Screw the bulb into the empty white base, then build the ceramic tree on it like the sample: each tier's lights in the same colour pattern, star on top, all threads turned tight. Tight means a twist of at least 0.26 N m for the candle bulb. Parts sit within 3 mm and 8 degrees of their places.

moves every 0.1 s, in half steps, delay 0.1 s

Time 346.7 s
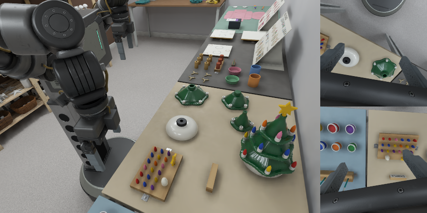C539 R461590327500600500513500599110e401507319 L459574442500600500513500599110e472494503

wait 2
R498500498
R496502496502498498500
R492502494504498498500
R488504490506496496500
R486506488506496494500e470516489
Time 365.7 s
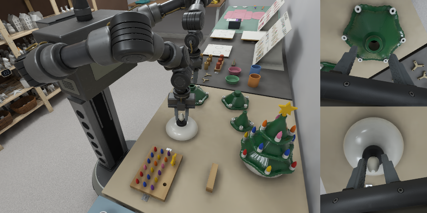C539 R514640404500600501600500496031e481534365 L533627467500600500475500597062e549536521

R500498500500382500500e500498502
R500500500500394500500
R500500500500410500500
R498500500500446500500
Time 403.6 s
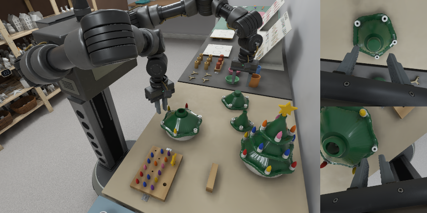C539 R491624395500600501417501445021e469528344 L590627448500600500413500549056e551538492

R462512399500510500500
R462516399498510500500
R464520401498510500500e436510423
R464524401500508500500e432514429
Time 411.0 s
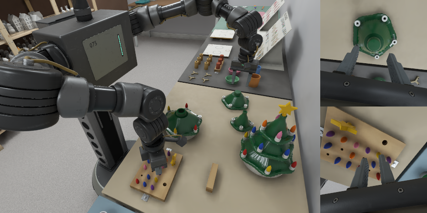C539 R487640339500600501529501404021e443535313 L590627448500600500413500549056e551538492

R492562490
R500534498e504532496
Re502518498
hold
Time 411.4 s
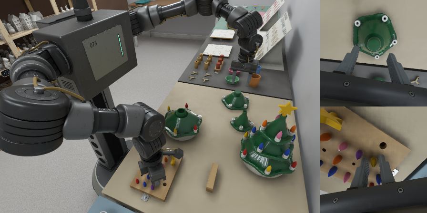C539 R485651337500600501534501406021e442546310 L590627448500600500413500549056e551538492

hold
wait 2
R500500500500498500488
hold
R500500500500500500500
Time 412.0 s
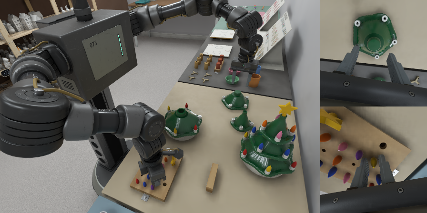C539 R485651337500600500534500406020e442547310 L590627448500600500413500549056e551538492

hold
R500496502
R500480502500500500497
R502458504
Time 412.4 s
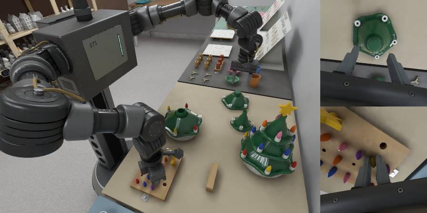C539 R485650337500600500534501406011e442547310 L590627448500600500413500549056e551538492

R512434518500502500500
R525420537
R541426559500504500500
R552440575500506500500
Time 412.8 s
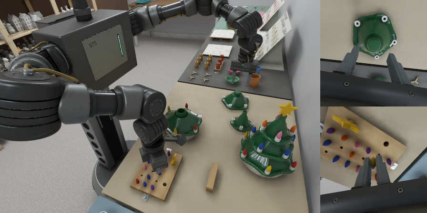C539 R489637342500600500533500406011e443539312 L590627448500600500413500549056e551538492

R560456585500508500500
R562468589500508500500e572478570
R564478591500508500500
R564484591500508500500
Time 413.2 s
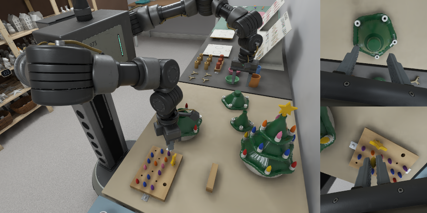C539 R501628359500600500528500404011e455533323 L590627448500600500413500549056e551538492

R564492593500506500500
R564496591500506500500
R566500593500508500500
R564504593500508500500
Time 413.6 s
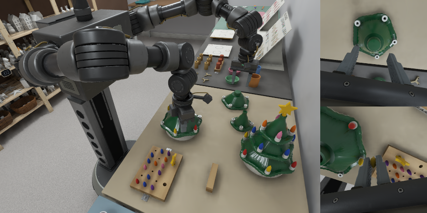C539 R514626378500600500523500403011e469533340 L590627448500600500413500549056e551538492

R564508591500508498500
R564510591500506498500
R560514585500506498500
R552520577500506500500
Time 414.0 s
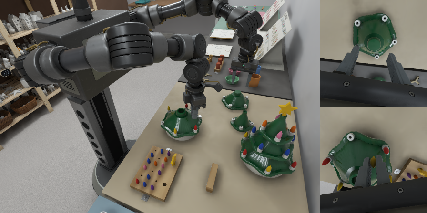C539 R529629399500600500517500401011e482538365 L590627448500600500413500549056e551538492

R539520555
R525520533500502498500
R510512512500502498500
R502504504
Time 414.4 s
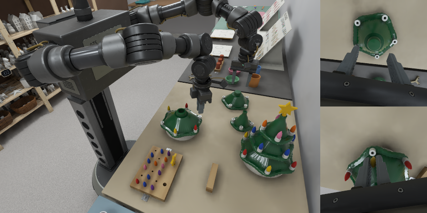C539 R534633407500600500515500401011e485543376 L590627448500600500413500549056e551538492

hold
hold
R500510500
R500520500
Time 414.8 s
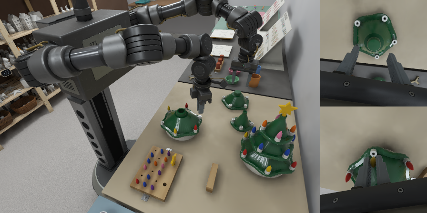C539 R535633407500600500515500401011e485543376 L590627448500600500413500549056e551538492

R500526500
R500526500
R500520500
R498514500
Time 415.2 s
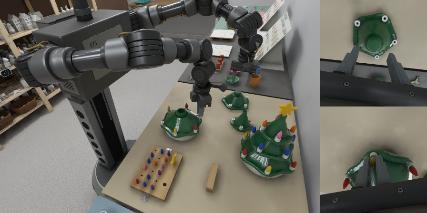C539 R535638407500600500515500401011e486546376 L590627448500600500413500549056e551538492

hold
R500502500
hold
hold
R498500500500500500510
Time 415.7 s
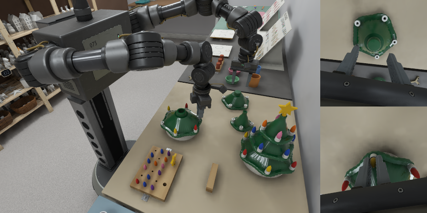C539 R535639407500600500515500401011e486547376 L590627448500600500413500549056e551538492

hold
R500500500
hold
R500496500
R498480500
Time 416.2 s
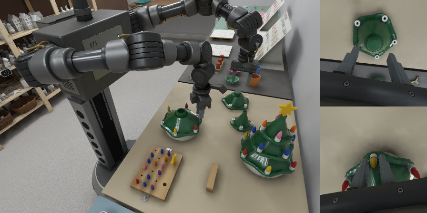C539 R535639407500600500515500401021e486547376 L590627448500600500413500549056e551538492

R496460496
R482440480e485448470
R463432459
R445442439
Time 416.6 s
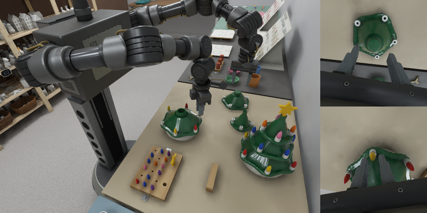C539 R533632406500600500515500401021e485542374 L590627448500600500413500549056e551538492

R432460425
R426476422
R424486418
R424496420
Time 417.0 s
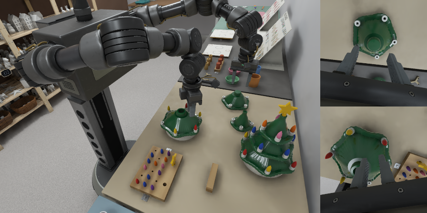C539 R521623392501600500515500401021e476533354 L590627448500600500413500549056e551538492

R422500418
R422506418e436492411
R424510418e434494419
R424514420
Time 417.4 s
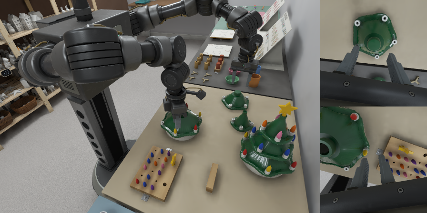C539 R505623376501600500515500401021e465531335 L590627448500600500413500549056e551538492

R426518422
R426522422
R426528422
R428534424
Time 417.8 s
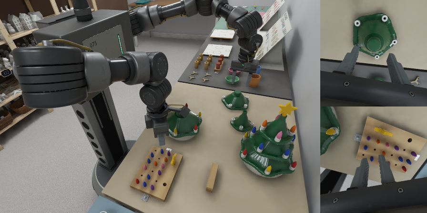C539 R490626359500600500515500401021e450533320 L590627448500600500413500549056e551538492

R430540426e423526442
R434548427500500500500e425530450
R439556435
R453568451
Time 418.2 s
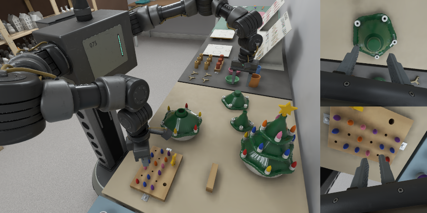C539 R476634344500600500515500401021e434538308 L590627448500600500413500549056e551538492

R469574467
R486564482
R496544494
R502522502
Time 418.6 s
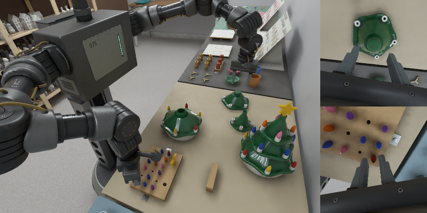C539 R469648336500600500515500401021e428549302 L590627448500600500413500549056e551539492

R500508502
hold
hold
R500500500500500500488
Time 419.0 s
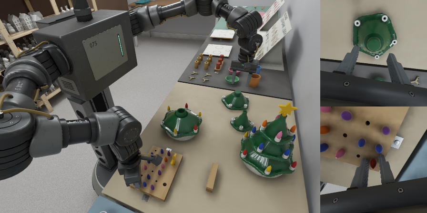C539 R469651336500600500515500401021e428551302 L590627448500600500413500549056e551539492

hold
hold
hold
R500488500
R500468500500500500497
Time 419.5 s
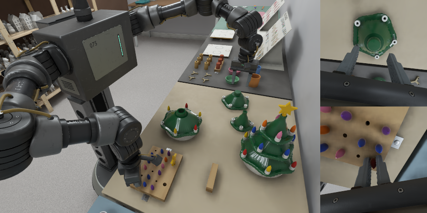C539 R469651336500600500515500401011e428551302 L590627448500600500413500549056e551539492

R506448518
R517436548e530450521
R526440577e559448537
R534454595
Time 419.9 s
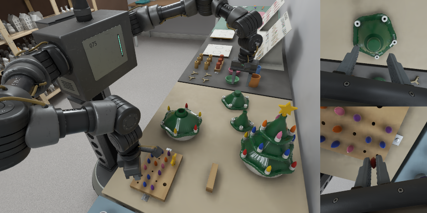C539 R470642340501600500515500401011e430544304 L590627448500600500413500549056e551539492

R538466605
R538474605
R536478607
R536482609e586482578
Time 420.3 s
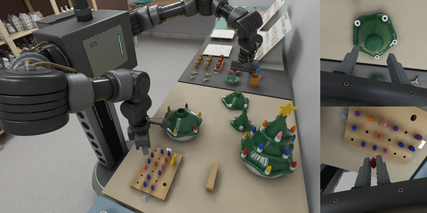C539 R478634360500600500515500401011e447538315 L590627448500600500413500549056e551539492

R538484609e582484584
R540488609e576488588
R538494605e568496587
R536498601e562500587
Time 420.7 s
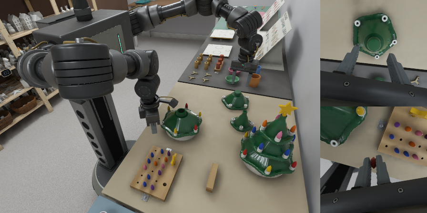C539 R486631385500600500515500401011e467535337 L590627448500600500413500549056e551539492

R528504581
R519510558
R511512530
hold
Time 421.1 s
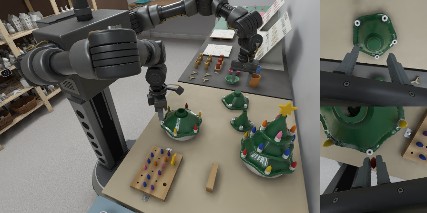C539 R491632400500600500515500401011e474536347 L590627448500600500413500549056e551538492

R500502500
hold
hold
R500510500
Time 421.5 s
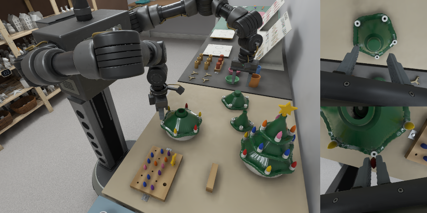C539 R492633401500600500515500401011e475537349 L590627448500600500413500549056e551538492

R500522498
R500528498
R500526498
R500520500
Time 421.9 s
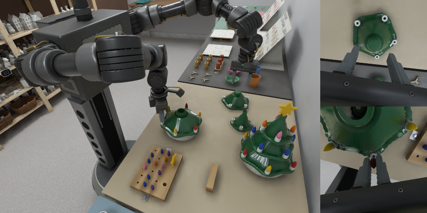C539 R492637401500600500514500401011e476541349 L590627448500600500413500549056e551538492

R498514500
hold
hold
R500500500
